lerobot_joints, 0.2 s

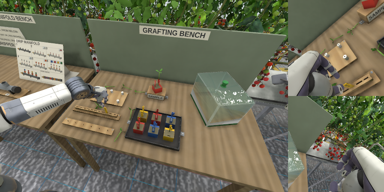R joints 65 72 -55 127 31 -89 74, 550 -376 344, 35 -19 -92, 81 -43 40, 16, tips 17 25 107, 17 69 108, 6 43 74, -10 40 66, -22 39 60. L joints 38 68 -50 107 47 -56 42, 547 359 120, 0 0 -100, -100 0 0, 5, tips 15 -32 125, 16 -61 126, 7 -43 74, -10 -40 66, -21 -39 59. Torso joints 770. Base. Head 15 45. Camera 129 21 664, 68 18 -71, 26 -97 0
{"right_j1.pos": 64.8, "right_j2.pos": 71.6, "right_j3.pos": -55.2, "right_j4.pos": 126.8, "right_j5.pos": 30.9, "right_j6.pos": -89.1, "right_j7.pos": 74.0, "right_grip.pos": 16, "right_thumb_x.pos": 17.2, "right_thumb_y.pos": 25.2, "right_thumb_z.pos": 106.7, "right_index_x.pos": 17.0, "right_index_y.pos": 68.6, "right_index_z.pos": 108.1, "right_middle_x.pos": 6.0, "right_middle_y.pos": 43.4, "right_middle_z.pos": 73.8, "right_ring_x.pos": -10.0, "right_ring_y.pos": 40.4, "right_ring_z.pos": 66.2, "right_little_x.pos": -21.7, "right_little_y.pos": 39.1, "right_little_z.pos": 59.8, "left_j1.pos": 37.8, "left_j2.pos": 68.0, "left_j3.pos": -50.4, "left_j4.pos": 107.3, "left_j5.pos": 46.8, "left_j6.pos": -55.7, "left_j7.pos": 41.8, "left_grip.pos": 5, "left_thumb_x.pos": 14.7, "left_thumb_y.pos": -32.4, "left_thumb_z.pos": 124.8, "left_index_x.pos": 15.6, "left_index_y.pos": -61.3, "left_index_z.pos": 125.6, "left_middle_x.pos": 6.5, "left_middle_y.pos": -43.4, "left_middle_z.pos": 74.5, "left_ring_x.pos": -10.1, "left_ring_y.pos": -40.1, "left_ring_z.pos": 66.1, "left_little_x.pos": -21.2, "left_little_y.pos": -39.3, "left_little_z.pos": 59.2, "t1.pos": 770.0, "forward.pos": 0.0, "left.pos": 0.0, "turn_left.pos": 0.0, "pan.pos": 14.8, "tilt.pos": 44.9}

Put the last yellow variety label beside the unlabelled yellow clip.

{"right_j1.pos": 64.8, "right_j2.pos": 71.6, "right_j3.pos": -55.2, "right_j4.pos": 126.8, "right_j5.pos": 30.9, "right_j6.pos": -89.1, "right_j7.pos": 74.0, "right_grip.pos": 17, "right_thumb_x.pos": 17.1, "right_thumb_y.pos": 25.3, "right_thumb_z.pos": 106.7, "right_index_x.pos": 16.7, "right_index_y.pos": 68.3, "right_index_z.pos": 108.0, "right_middle_x.pos": 6.0, "right_middle_y.pos": 43.4, "right_middle_z.pos": 73.9, "right_ring_x.pos": -10.0, "right_ring_y.pos": 40.4, "right_ring_z.pos": 66.3, "right_little_x.pos": -21.4, "right_little_y.pos": 39.1, "right_little_z.pos": 59.8, "left_j1.pos": 37.0, "left_j2.pos": 67.6, "left_j3.pos": -50.7, "left_j4.pos": 106.5, "left_j5.pos": 45.7, "left_j6.pos": -54.9, "left_j7.pos": 42.3, "left_grip.pos": 5, "left_thumb_x.pos": 14.6, "left_thumb_y.pos": -32.5, "left_thumb_z.pos": 124.8, "left_index_x.pos": 15.6, "left_index_y.pos": -61.1, "left_index_z.pos": 125.6, "left_middle_x.pos": 5.7, "left_middle_y.pos": -43.4, "left_middle_z.pos": 73.8, "left_ring_x.pos": -10.2, "left_ring_y.pos": -40.2, "left_ring_z.pos": 66.1, "left_little_x.pos": -20.9, "left_little_y.pos": -39.1, "left_little_z.pos": 59.3, "t1.pos": 770.0, "forward.pos": 0.0, "left.pos": 0.1, "turn_left.pos": 0.0, "pan.pos": 14.7, "tilt.pos": 44.9}
